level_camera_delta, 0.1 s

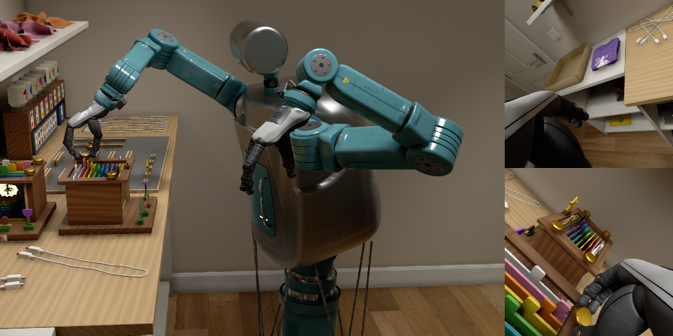R -430 485 1686, 0 100 0, -100 0 -9, 23, tips 12 28 124, 24 67 125, 7 66 124. L 34 392 1199, 0 100 0, 73 0 69, 96, tips 15 12 123, 21 -106 124, 4 -106 125. Base. Camera 638, 0 30 96, 100 -1 0

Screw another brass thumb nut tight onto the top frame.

R500500501500445499497t504500501i500497501m500497501 L500500500500500500500 B500500500
